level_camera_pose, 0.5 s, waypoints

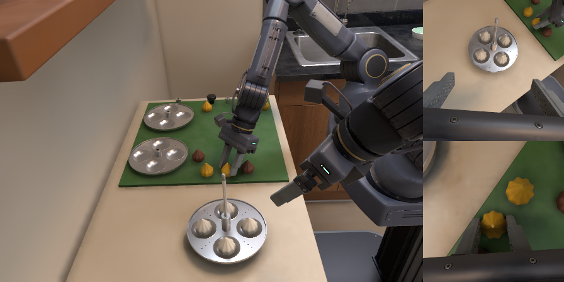R 9 625 739, -34 90 -27, -62 0 79, 36. L 121 376 411, -44 82 37, 65 0 76, 110. Base. Camera 659, -4 58 81, 100 6 0
R502656435466590473438500579036 L530594353456582537565500576110 B500500500

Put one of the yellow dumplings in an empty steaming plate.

R502651435466590473438500579031
